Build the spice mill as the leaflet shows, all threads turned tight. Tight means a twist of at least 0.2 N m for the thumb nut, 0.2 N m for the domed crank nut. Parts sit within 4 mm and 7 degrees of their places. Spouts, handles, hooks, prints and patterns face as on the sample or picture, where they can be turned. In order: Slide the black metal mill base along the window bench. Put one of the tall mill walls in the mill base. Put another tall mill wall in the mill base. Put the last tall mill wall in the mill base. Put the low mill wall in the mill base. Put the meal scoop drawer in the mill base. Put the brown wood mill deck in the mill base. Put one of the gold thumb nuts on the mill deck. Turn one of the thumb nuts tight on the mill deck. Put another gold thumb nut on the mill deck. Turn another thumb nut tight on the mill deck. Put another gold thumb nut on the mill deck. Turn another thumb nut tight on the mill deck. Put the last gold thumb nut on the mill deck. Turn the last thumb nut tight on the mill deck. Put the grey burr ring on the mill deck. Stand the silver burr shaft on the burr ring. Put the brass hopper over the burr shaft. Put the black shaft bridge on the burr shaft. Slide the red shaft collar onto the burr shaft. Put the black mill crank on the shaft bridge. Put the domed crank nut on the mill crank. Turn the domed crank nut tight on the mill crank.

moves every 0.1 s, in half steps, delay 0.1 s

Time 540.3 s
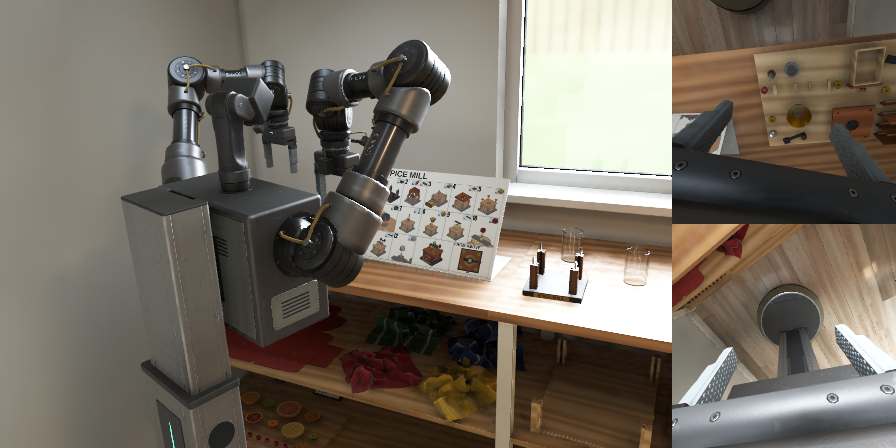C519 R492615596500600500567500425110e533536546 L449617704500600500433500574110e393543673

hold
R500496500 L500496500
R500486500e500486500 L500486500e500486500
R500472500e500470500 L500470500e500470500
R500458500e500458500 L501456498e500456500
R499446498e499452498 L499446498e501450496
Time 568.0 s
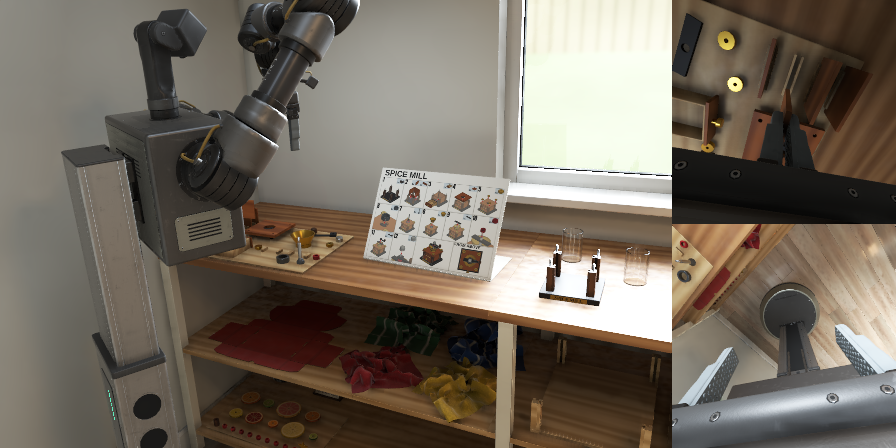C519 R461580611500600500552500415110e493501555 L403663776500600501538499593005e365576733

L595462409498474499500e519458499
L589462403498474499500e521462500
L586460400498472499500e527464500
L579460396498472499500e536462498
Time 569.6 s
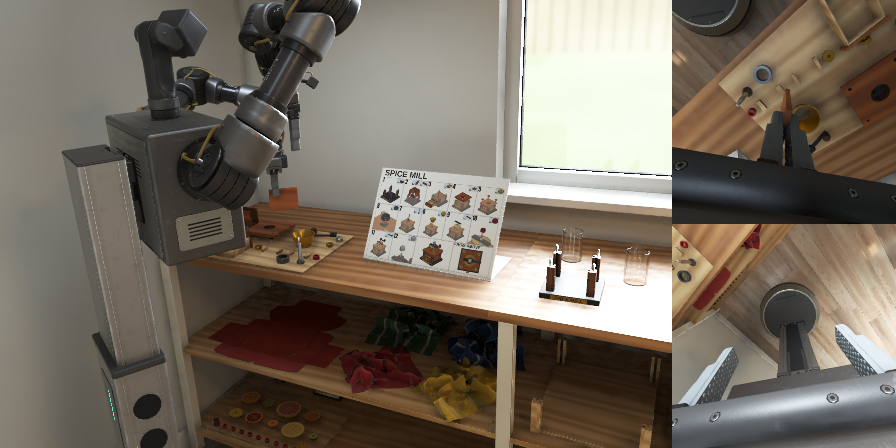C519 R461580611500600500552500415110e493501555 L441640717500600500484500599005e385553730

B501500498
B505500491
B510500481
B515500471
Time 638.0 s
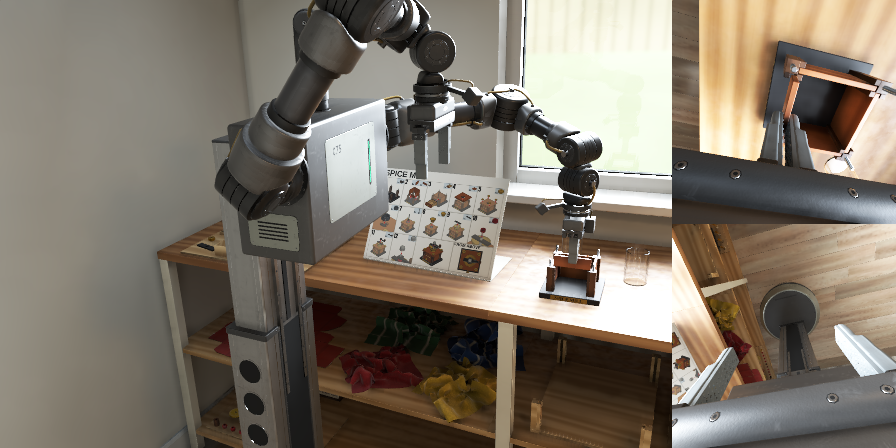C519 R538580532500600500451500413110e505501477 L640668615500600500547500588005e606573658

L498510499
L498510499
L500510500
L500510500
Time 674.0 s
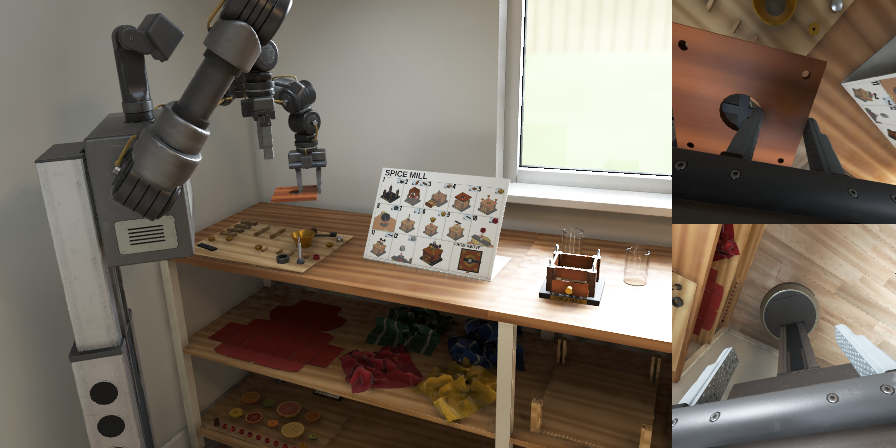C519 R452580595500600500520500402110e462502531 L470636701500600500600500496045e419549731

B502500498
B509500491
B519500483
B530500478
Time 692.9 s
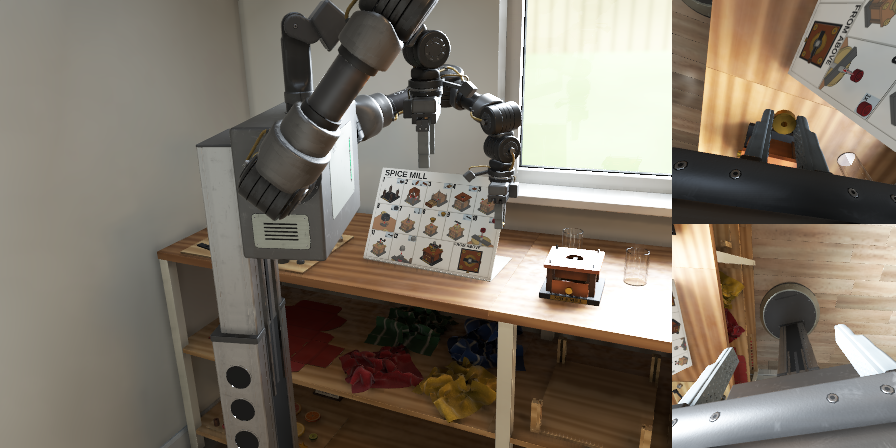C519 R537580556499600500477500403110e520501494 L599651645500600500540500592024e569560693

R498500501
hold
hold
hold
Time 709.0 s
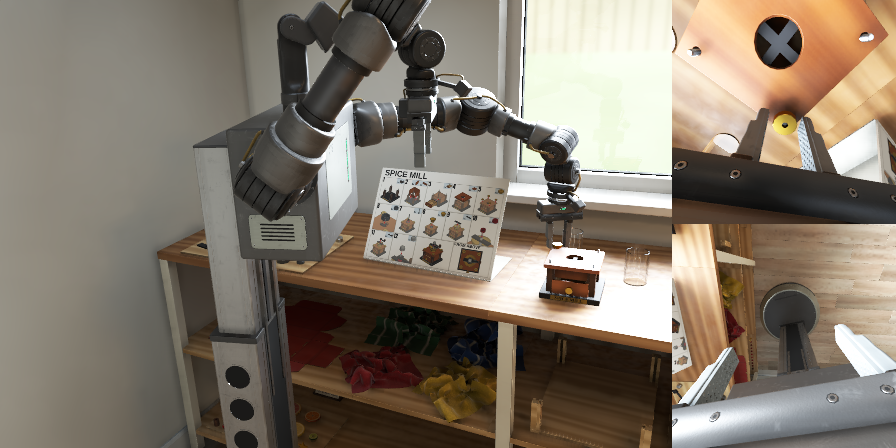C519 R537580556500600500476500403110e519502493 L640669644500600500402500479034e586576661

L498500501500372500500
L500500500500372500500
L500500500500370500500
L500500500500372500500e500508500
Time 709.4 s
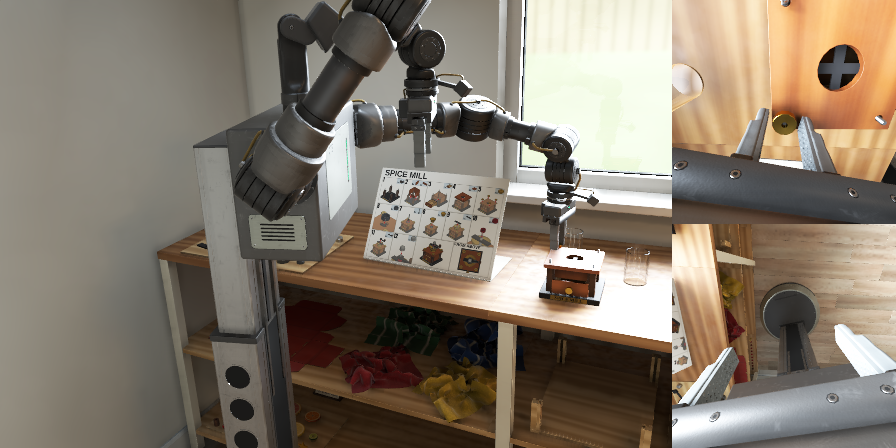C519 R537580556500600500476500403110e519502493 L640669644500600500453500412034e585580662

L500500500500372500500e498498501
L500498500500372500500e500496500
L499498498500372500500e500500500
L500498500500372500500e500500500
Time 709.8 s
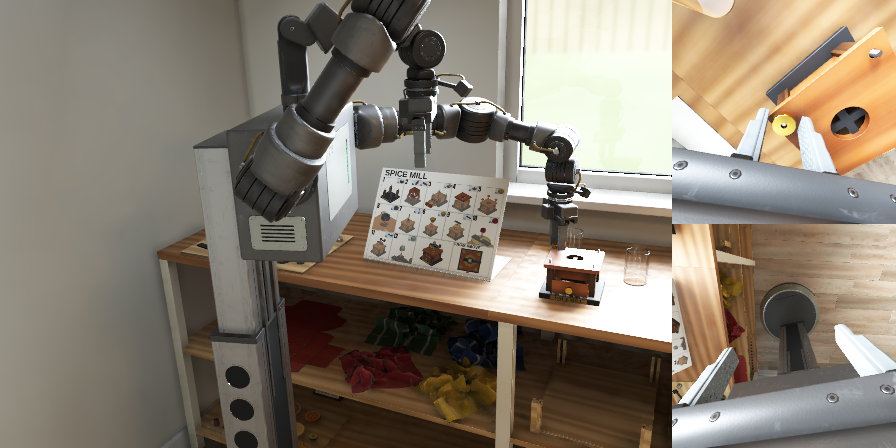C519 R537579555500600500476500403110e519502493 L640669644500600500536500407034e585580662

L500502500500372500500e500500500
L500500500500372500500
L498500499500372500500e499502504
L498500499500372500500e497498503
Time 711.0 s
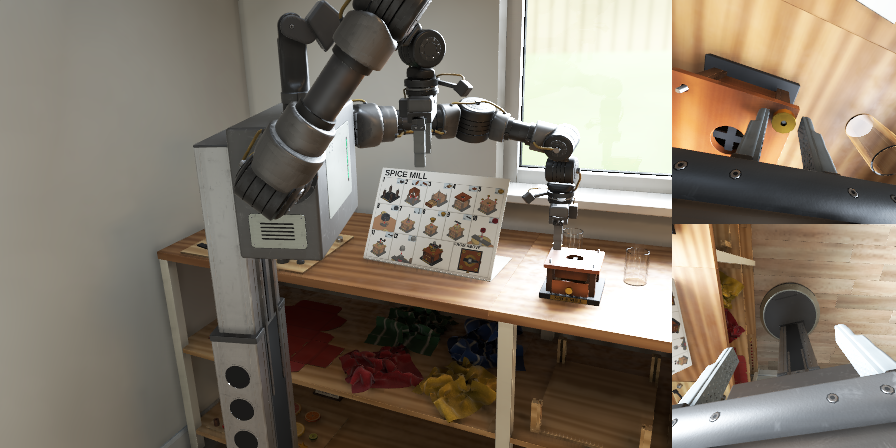C519 R537580555500600500476500403110e519502493 L640669644500600500517500599034e585581662

L500498500498372499500
L500498500498398499500e501506504
L498500501500444500500
L500500500
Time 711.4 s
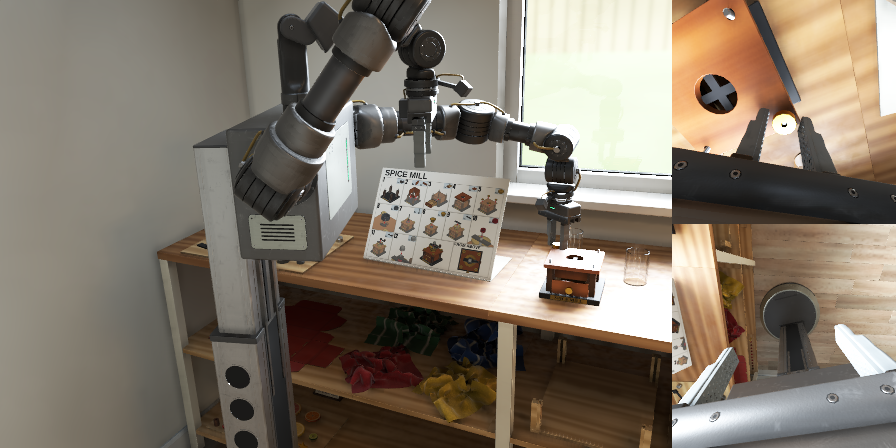C519 R537580556500600500476500403110e519502493 L640669644500600500452500588034e585581663

hold
hold
L500498500500500500466
hold
hold
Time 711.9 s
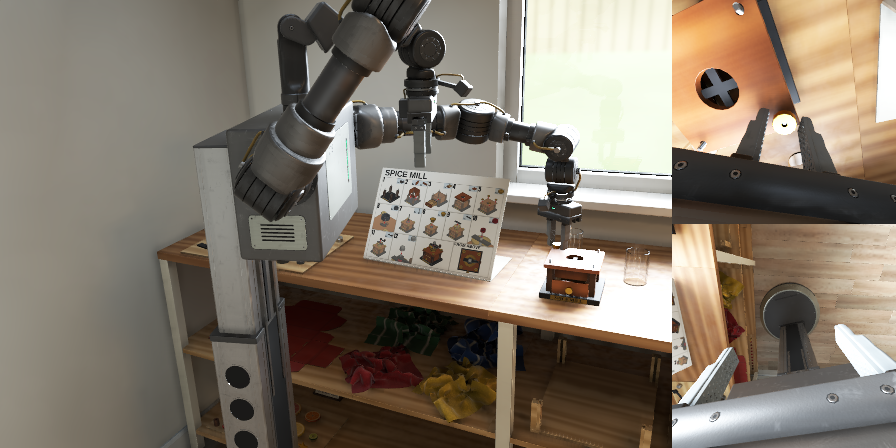C519 R537580555500600500476500403110e519502493 L640669644500600500451500587030e585581662

hold
hold
hold
L500500500500508500500
L500500500500548500500
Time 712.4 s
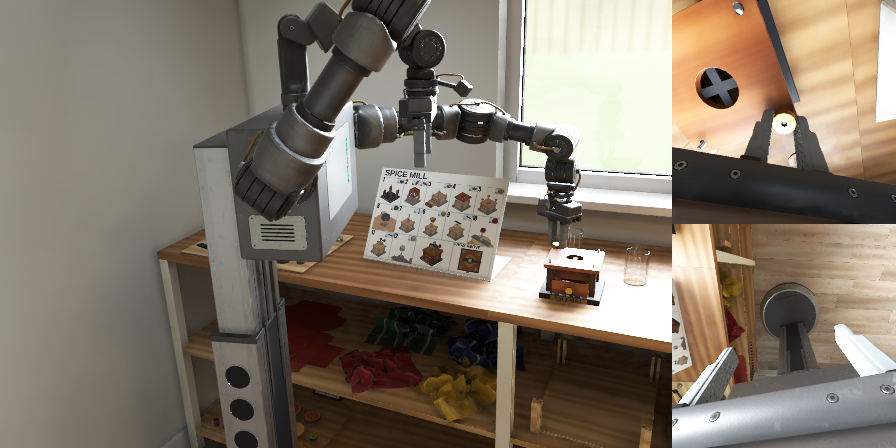C519 R537580555500600500476500403110e519502493 L640669644500600500451500587024e585581662

L498500499500594500500
L498500499500620500500
L498500499500628500500
L498500499500628500500e502472494
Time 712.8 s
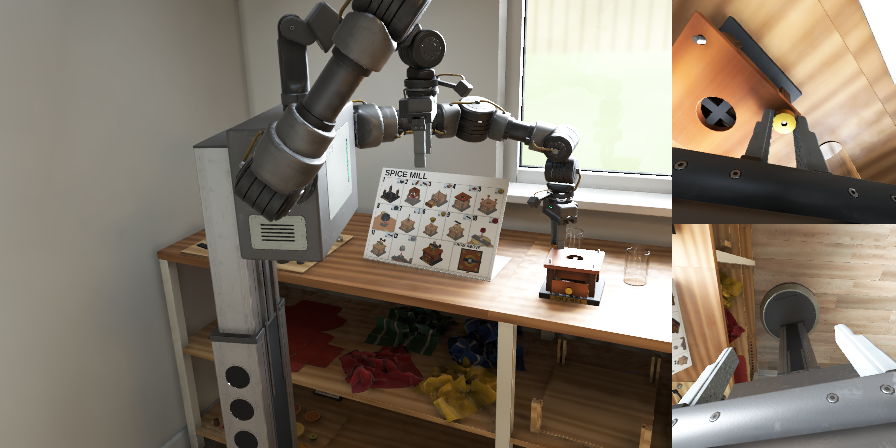C519 R537580555500600500476500403110e519502493 L640669644501600500510500599023e585578662

Re500498500 L498500499500630500500
L500500500502628501500
L499500502502628501500e503494497
L499500502502630501500
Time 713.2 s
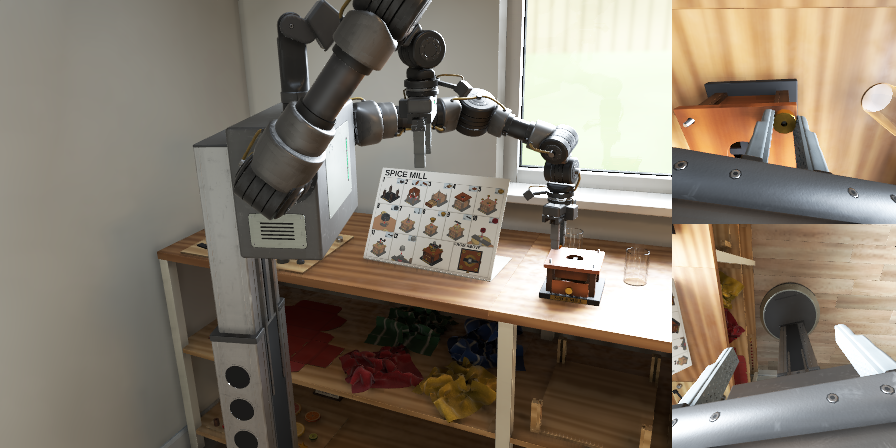C519 R537580555500600500476500403110e519502493 L640669644500600500582500557023e586575661

L499500502500630500500e500498500
L499500502500628500500e500502500
L501500502500628500500e501504498
L501500502500628500500e502500499
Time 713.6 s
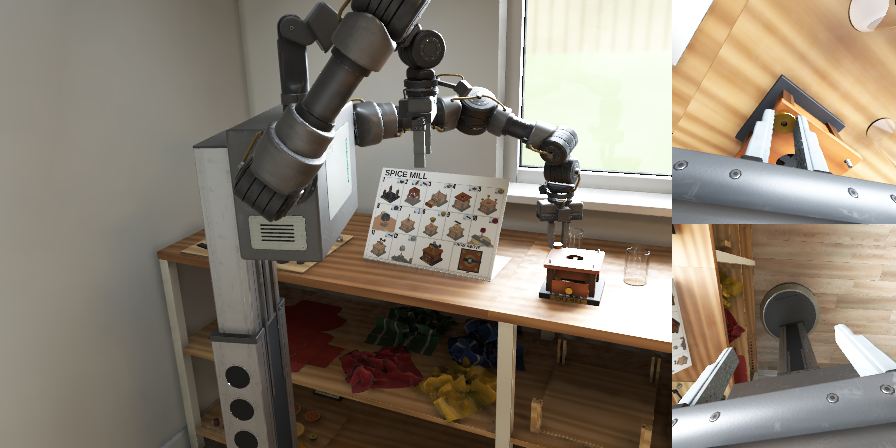C519 R537580555500600500476500403110e519502493 L640669644500600500596500474023e586574661

L501500502501630498500e499498502
Re500500500 L501500502501628498500e499500502
L502500501501628498500e499498502
Re496506501 L502500501501628498500e500502500
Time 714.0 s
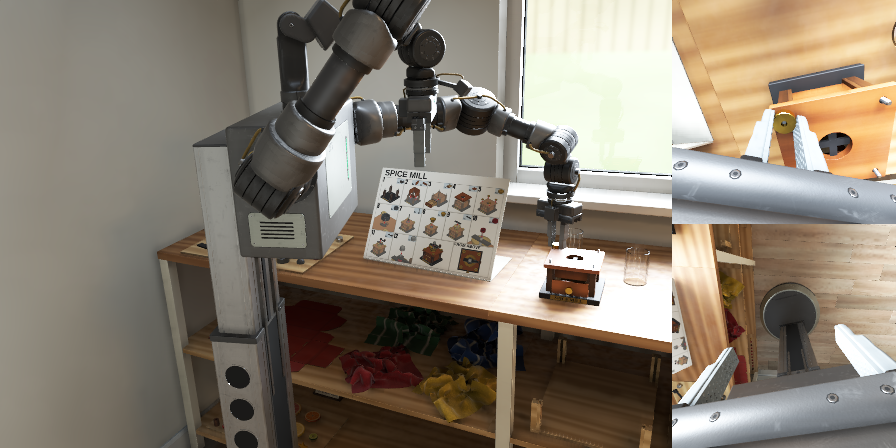C519 R537580555500600500476500403110e519501493 L640669644500600500542500409023e586574661

L504500501501628498500e499500502
L504500501500630500500e502502501
Re498498499 L502500501500628500500
L502500499500628500500e502498499
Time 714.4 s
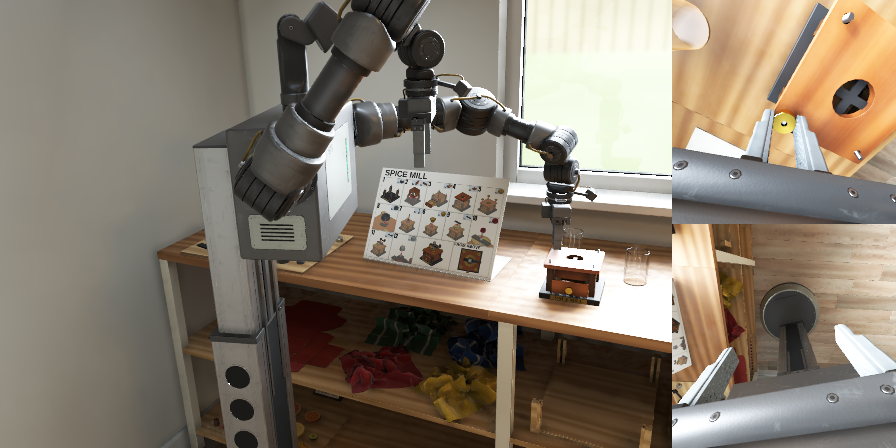C519 R537580555500600500476500403110e518502494 L640669644500600500458500409023e586574661

L502502499500628500500e502504501
L502502499498630499500e501510504
L502502499498630499500
L502502499500628500500
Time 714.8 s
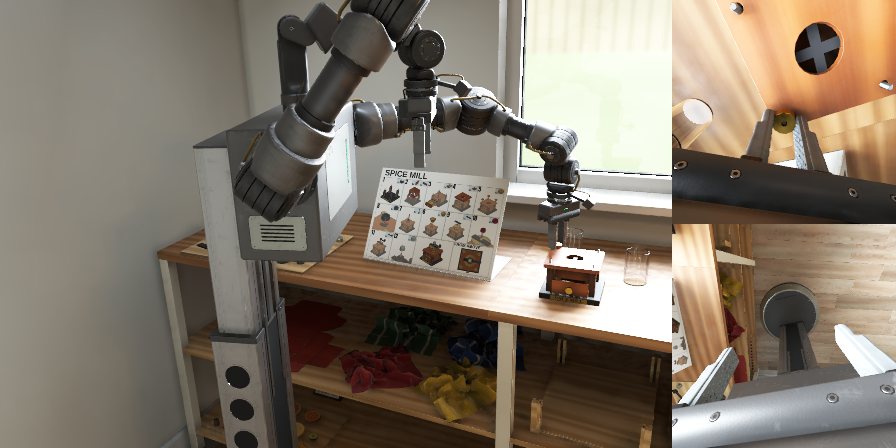C519 R537580556500600500476500403110e518502494 L640669644500600500404500472023e586574661

L501502498500622500500
L501502498500582500500
L501500498500536500500
hold
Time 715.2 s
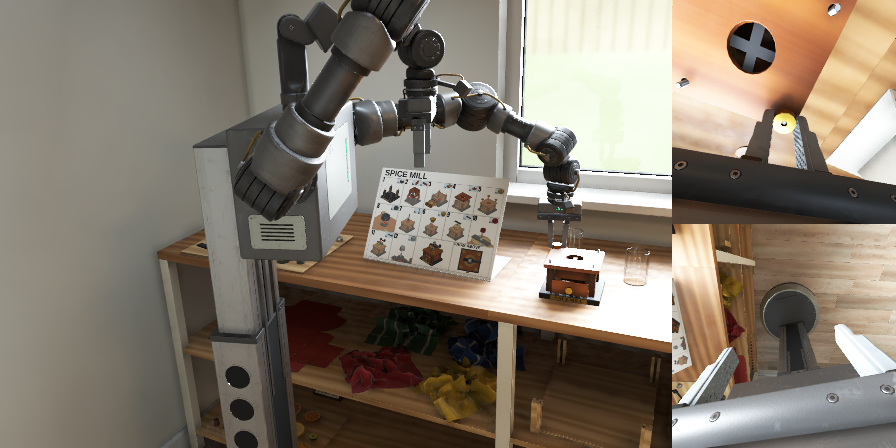C519 R537580555500600500476500403110e519502494 L640669644500600500408500539023e586571660

hold
hold
L501500498500500500511
hold
hold
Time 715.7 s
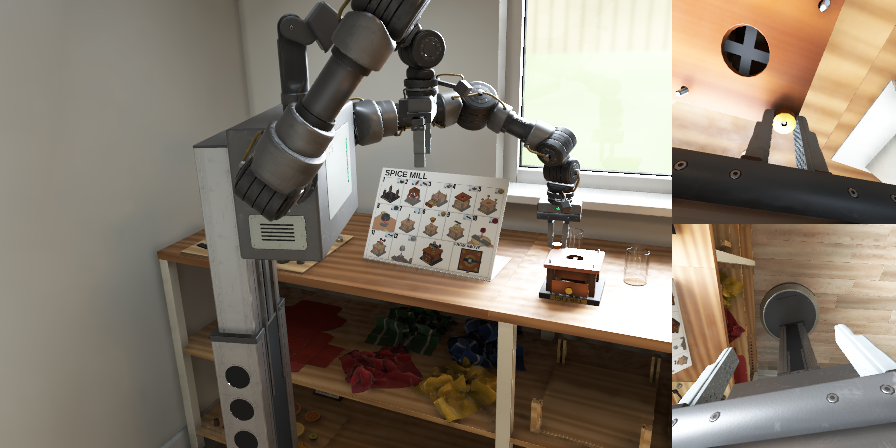C519 R537580556500600500476500403110e519502493 L640669644500600500409500540034e586571660

hold
L498500499500474500500
L498500499500428500500
L499500502500392500500
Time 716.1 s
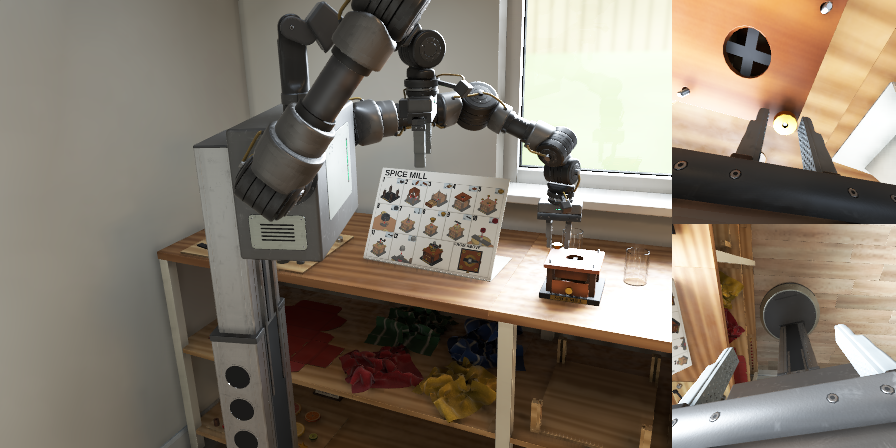C519 R537580555500600500476500403110e518502493 L640669644500600500405500530034e586572660

L500500500500376500500
L500500500500376500500
L500500500500376500500
L499500502500376500500
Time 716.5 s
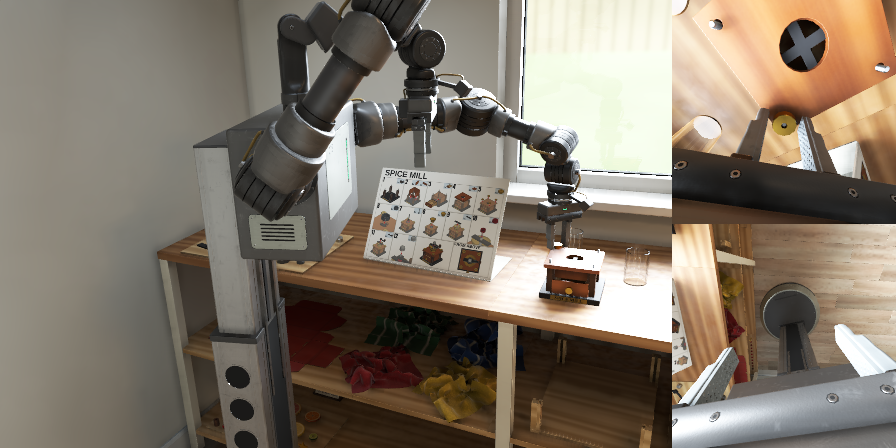C519 R537580555500600500476500403110e519502493 L640669644500600500413500451034e586577661

L500500500500376500500
L500500500500376500500
L500500500500376500500e502512501
L498500499500376500500e499502504
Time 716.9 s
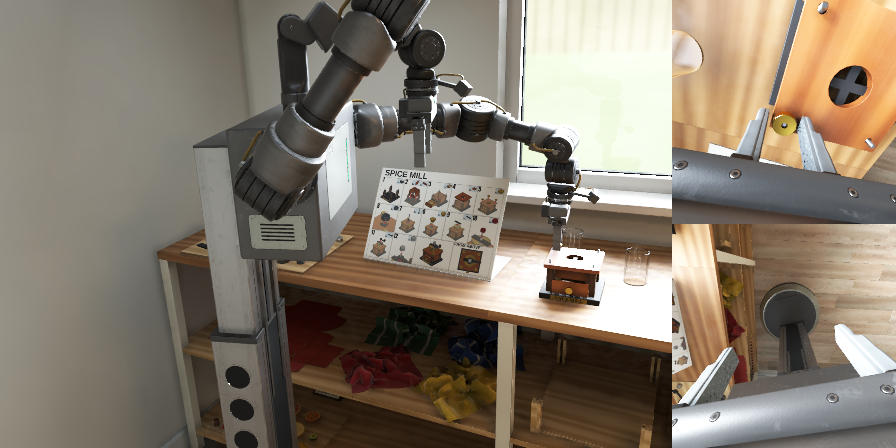C519 R537580556500600500476500403110e519502493 L640669644500600500479500402034e585581662

L499500498500374500500e498498501
L498500499500374500500
L500498500500376500500e500498500
L500500500500402500500
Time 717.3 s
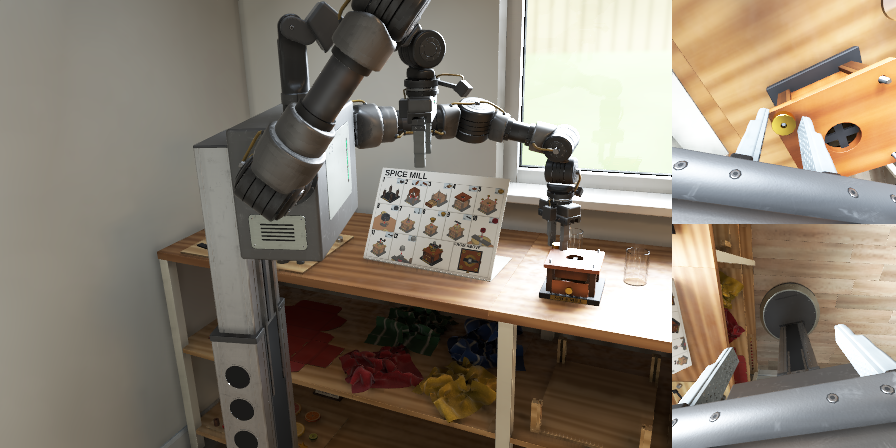C519 R537580555500600500476500403110e519502493 L640669644500600500559500419034e585581663

L500498500500446500500
L500500500500482500500
L500500500
hold
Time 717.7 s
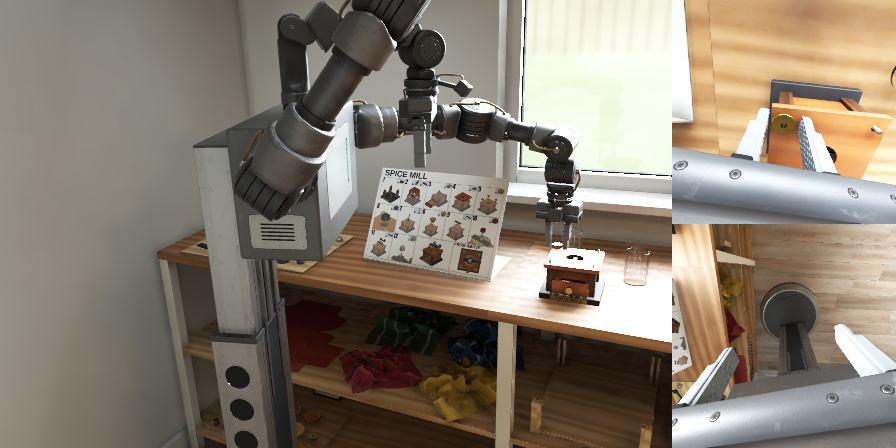C519 R537580555500600500476500403110e519502494 L640669644500600500583500444034e585581662

L500500500500502500466
hold
hold
hold
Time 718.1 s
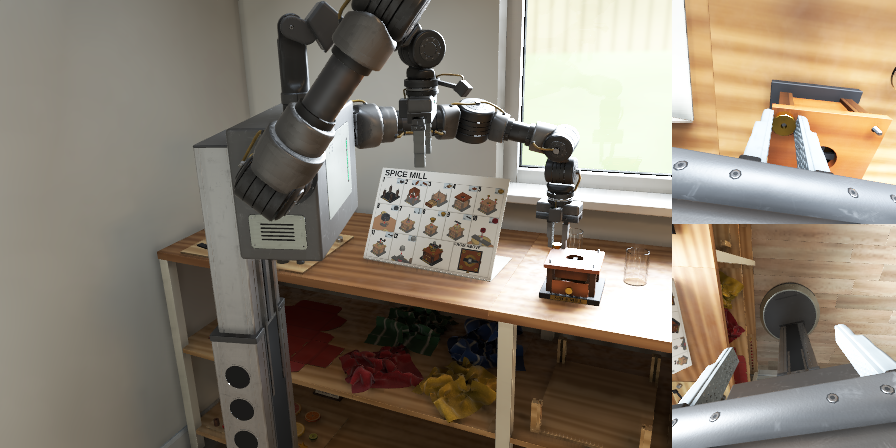C519 R537580556500600500476500403110e519502494 L640669644500600500582500443024e585581662

L501498498500506500500
L501498498500540500500
L501498498500580500500
L501498498500604500500
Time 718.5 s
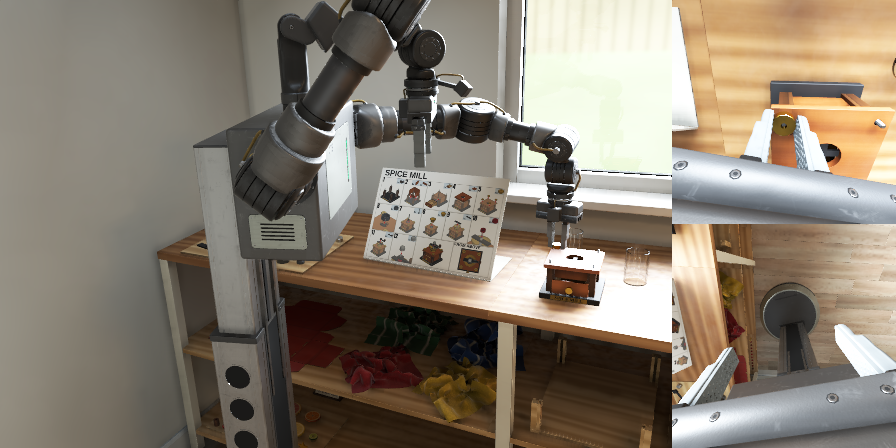C519 R537580556500600500476500403110e519502494 L640669644500600500566500425024e585580662

L500498500500608500500
L500498500500608500500
L500498500500610500500
L500498500500610500500
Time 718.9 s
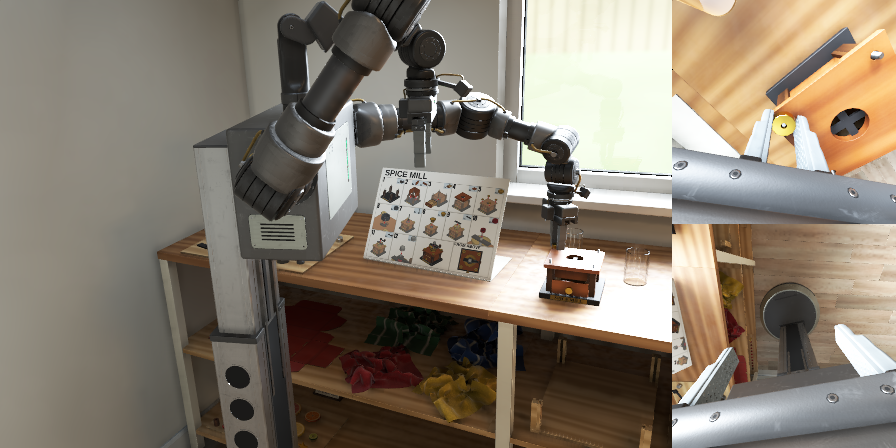C519 R537580555500600500476500403110e519502493 L640669644500600500498500400024e586576661

L500498500501610498500
L500498500501608498500e499492504
L500498500500604500500
L500498500500582500500e500502500
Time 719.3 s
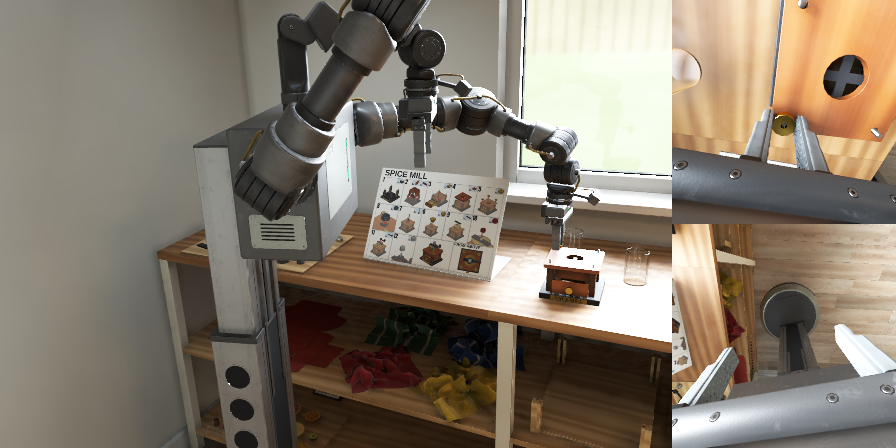C519 R537580556500600500476500403110e519502493 L640669644500600500432500427024e586574661

L500498500500556500500
L500498500500540500500
L499498502500536500500
L499498502500536500500e501500502
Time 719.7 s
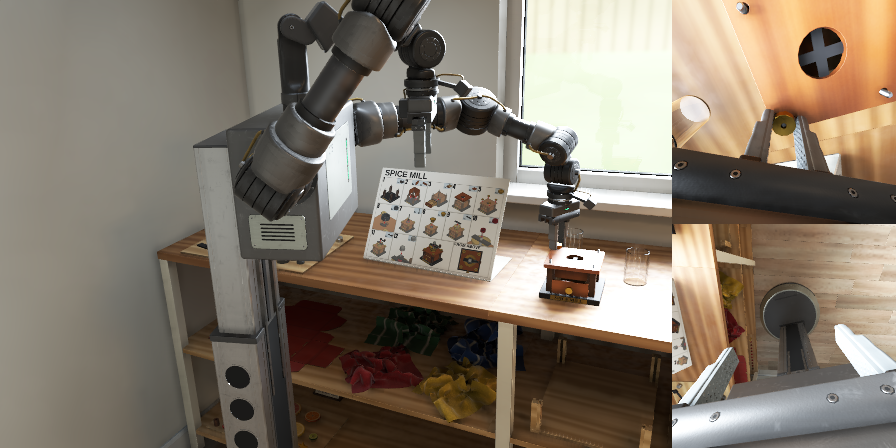C519 R537580555500600500476500403110e519502493 L640669644500600500412500453024e586574661

L499498502500536500500
L499498502500536500500e498506501
L499498502500536500500
L500498500500536500500
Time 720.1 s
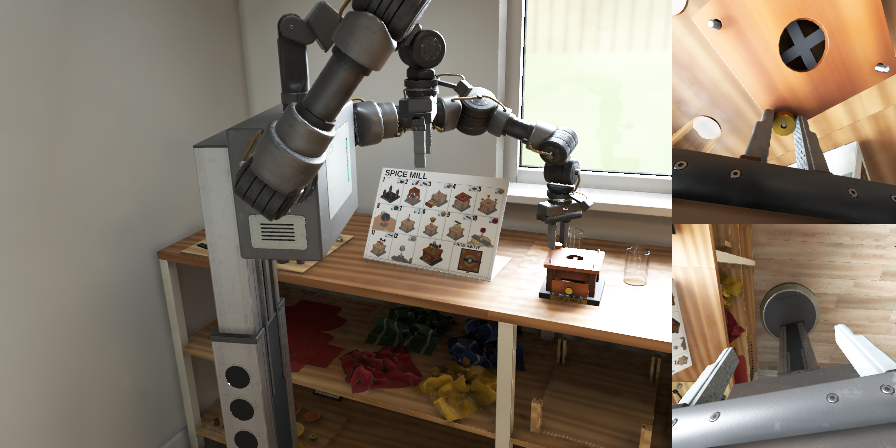C519 R537580555500600500476500403110e519502493 L640669644500600500403500476024e586575661

L500498500500536500500e502504501
L499498502500530500500
L500500500500498500500
hold
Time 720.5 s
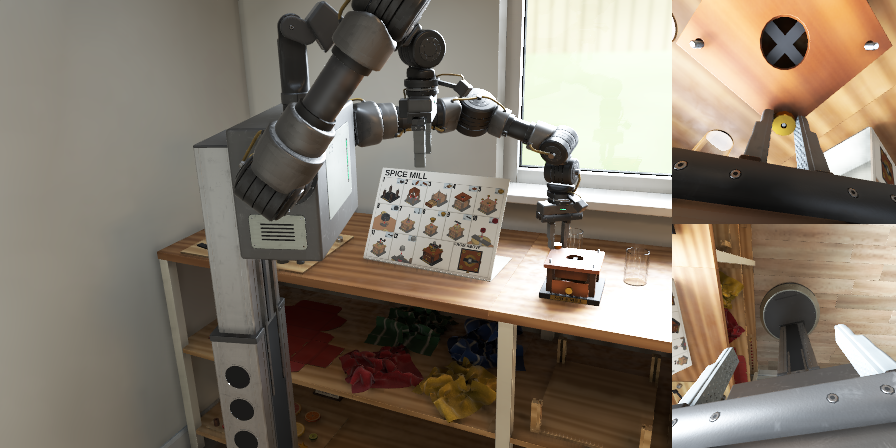C519 R537580556500600500476500403110e519502493 L640669644500600499400500491025e586575661

hold
hold
hold
L500500500500510500500
L500500500500516500500
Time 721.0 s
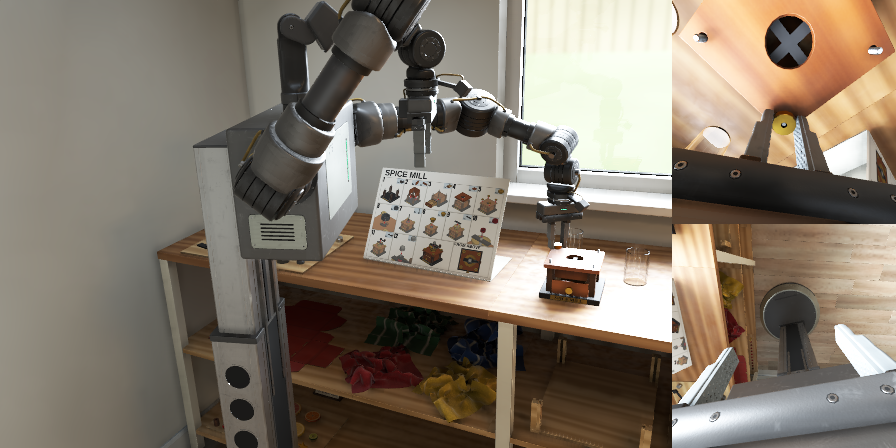C519 R537580556500600500476500403110e519502494 L640669644500600500401500488024e586575661

L500500500500516500500
hold
L500500500
hold
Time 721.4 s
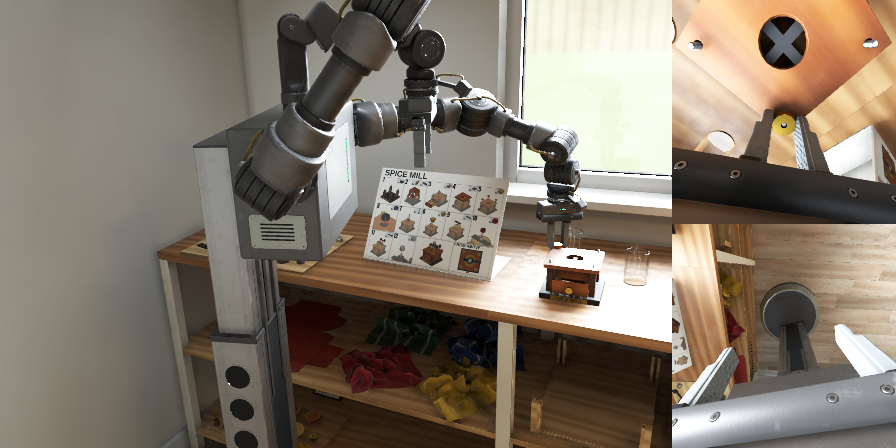C519 R537580555500600500476500403110e519502493 L640669644500600500400500494025e586575661

hold
L500500500500510500500
L500500500500518500500
L500500500500516500500
hold
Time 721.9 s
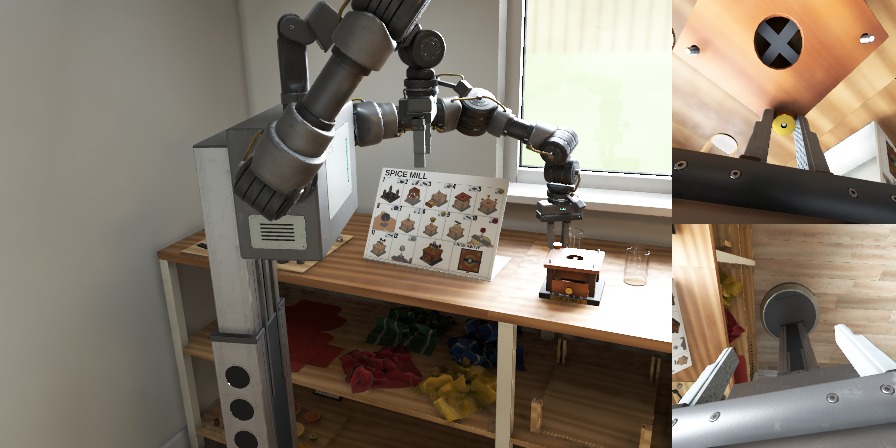C519 R537580555500600500476500403110e519502493 L640669644500600500400500501025e586575661

hold
L500500500500510500500
L500500500500518500500e502490499
L500500500500516500500
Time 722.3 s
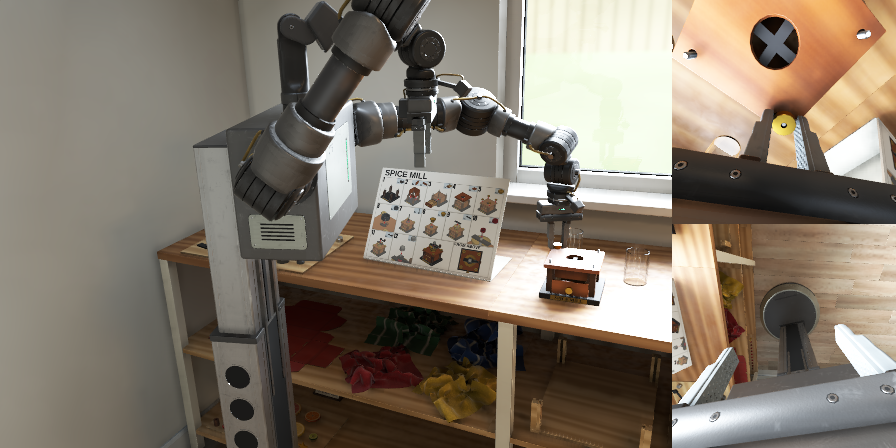C519 R537580555500600500476500403110e519502493 L640669644500600500400500507025e586574661

hold
hold
L501500498500510500500
L500500500500518500500
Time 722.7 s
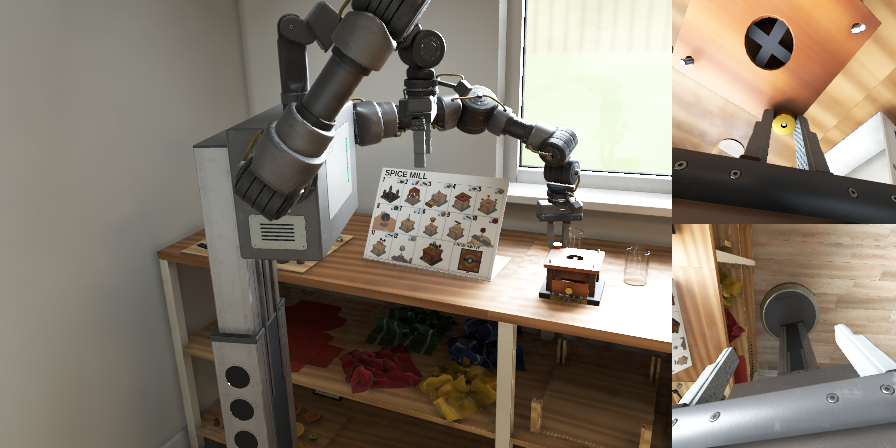C519 R537580555500600500476500403110e519502493 L640669644500600500401500512025e586573661

L500500500500516500500
hold
hold
L500500500500510500500
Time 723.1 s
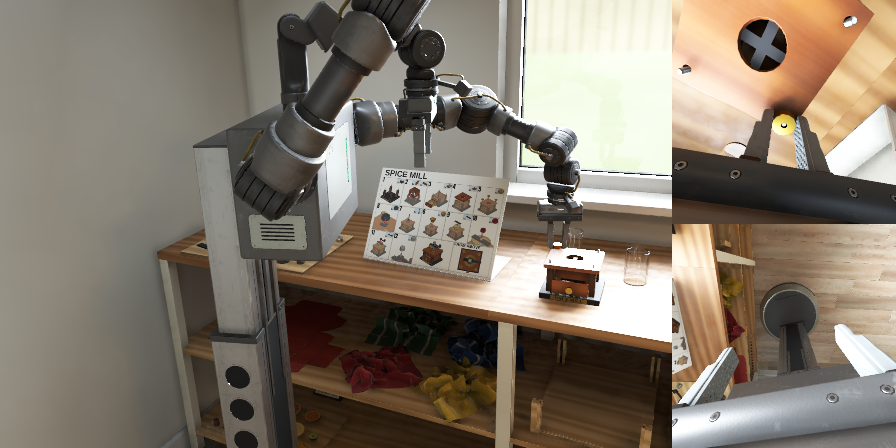C519 R537580555500600500476500403110e519502493 L640669644500600500402500518025e586573660

L500500500500516500500
L500500500501514498500
hold
L501500498500502500500
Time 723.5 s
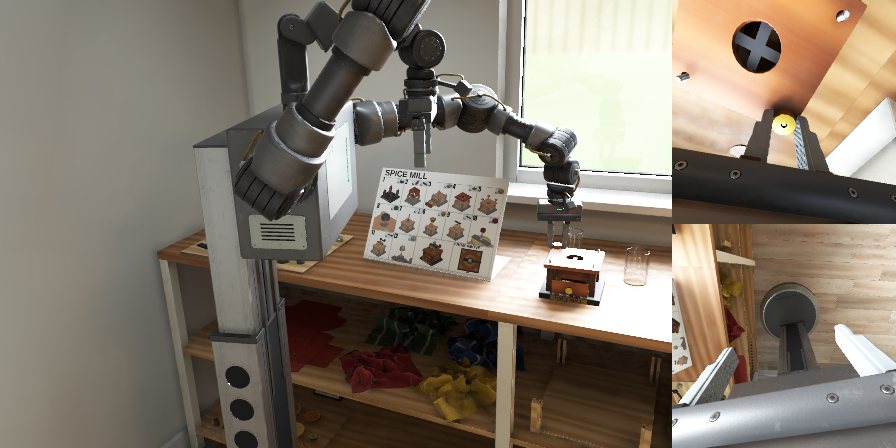C519 R537580555500600500476500403110e519502493 L640669644500600500403500526025e586572661

hold
hold
hold
L500500500500500500513
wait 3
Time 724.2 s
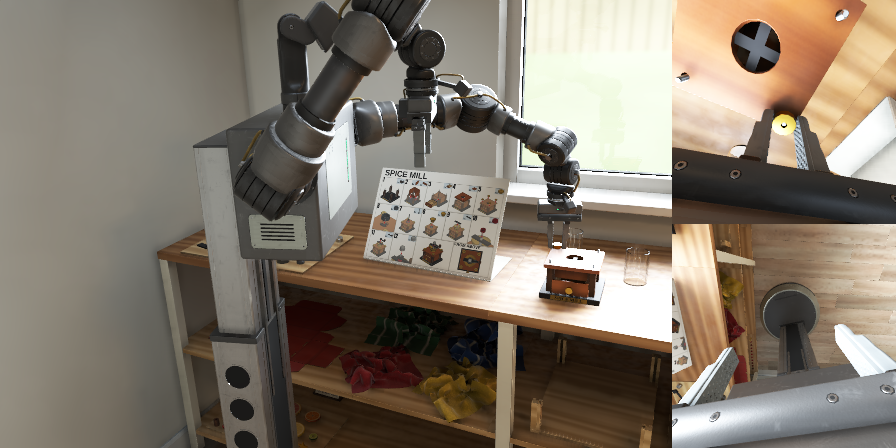C519 R537580555500600500476500403110e519502493 L640669644500600500403500526037e586572660

hold
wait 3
L495474494500496500500
L484450483500488500500
L459452457500466500500
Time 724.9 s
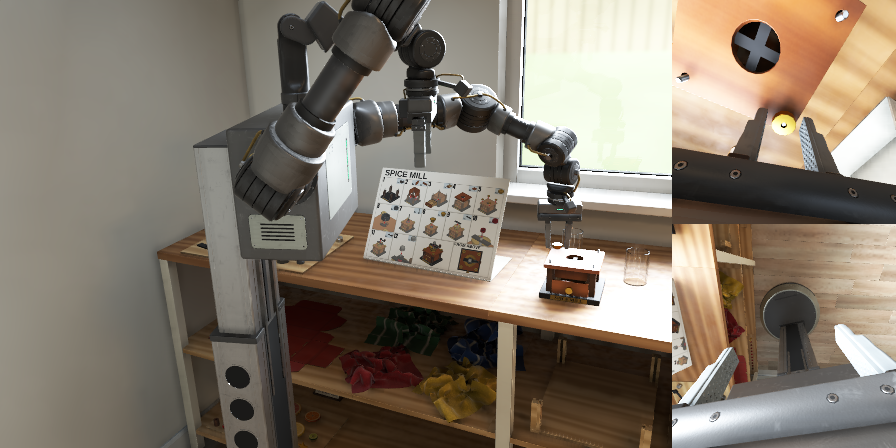C519 R537580556500600500476500403110e519502493 L640667643500600500403500524037e585569662

L430474432500442500500
L410492415500426500500
L404500415499422502500
L401510419499420502500
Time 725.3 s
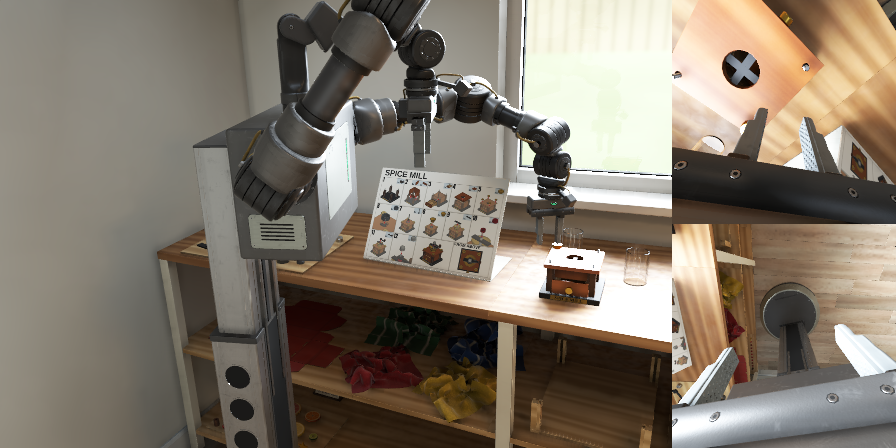C519 R537580555500600500476500403110e519502493 L626662630501600500401501486037e583568668

L399518426499418502500e501520504
L393528431500418500500
L391534439500418500500
L389540445499416502500
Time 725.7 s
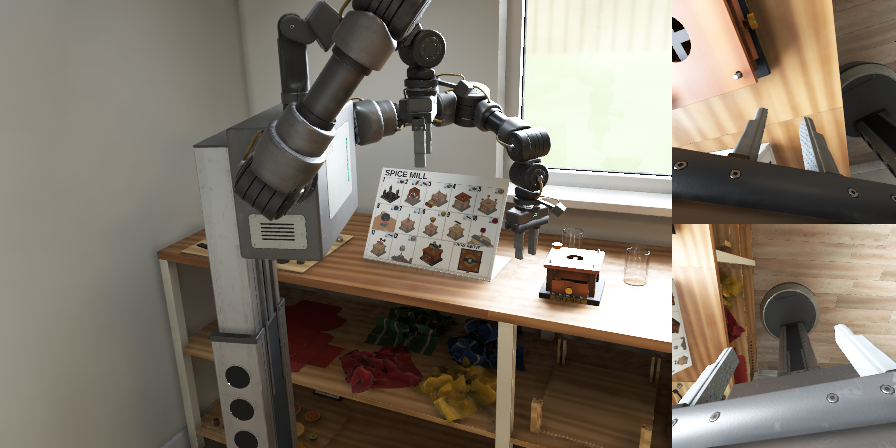C519 R537580555500600500476500403110e519501493 L606666617501600500423501436037e584573667

L391540451499416502500e510532474
Re496502501 L392540458499418502500e510520465
L395536467500422500500e510522467
L413528477500436500500e507526475
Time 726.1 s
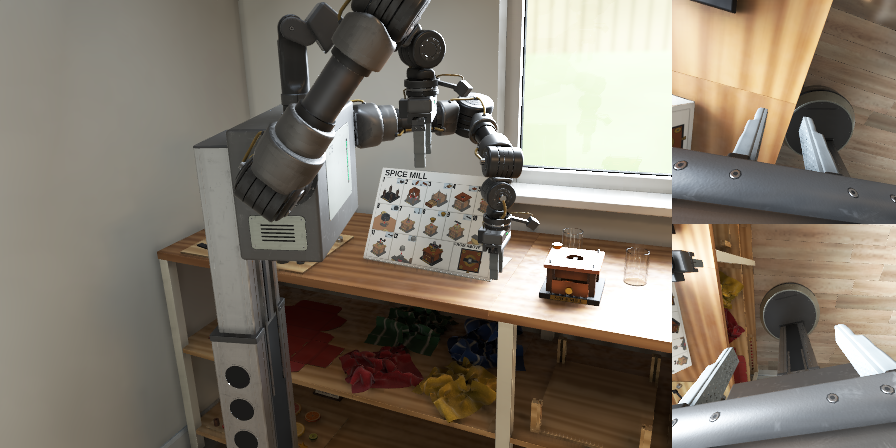C519 R537580556500600500476500403110e518502494 L584673608500600500467500405037e586579661

L436522485500454500500
L467512492499474502500
hold
hold
